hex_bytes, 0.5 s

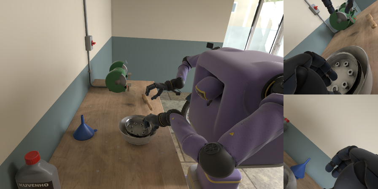R 78 446 938, -65 74 -17, -72 -67 -19, 33, tips 17 15 105, 26 64 106, 7 64 106. L 74 538 740, -19 96 19, 69 27 -67, 20, tips 17 -21 105, 26 -57 106, 7 -57 106. Camera 639, 3 43 90, 100 -6 0

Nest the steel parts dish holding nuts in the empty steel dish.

7FF80080080080080099980080080080080080080080080072BA2C4B5B6580E8159778008008008007F37FD8007F37FD
